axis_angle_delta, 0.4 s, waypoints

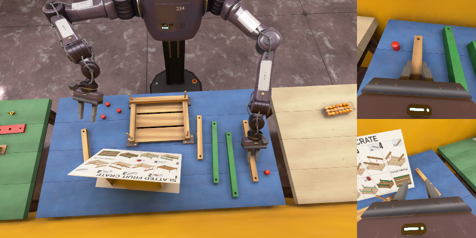R 577 -405 225, 78 -25 -58, -30 -95 0, 46. L 775 362 21, 76 -1 -64, -2 -100 0, 25. Base. Camera 887 -13 975, -35 1 -94, 6 100 -1

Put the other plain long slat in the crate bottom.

right position: 0.0 0.0 0.0
left position: -0.6 -2.2 4.3; rotation: 0.00 0.00 -1.00 4.6; gripper: 0.1
base: 0.0 0.0 0.0
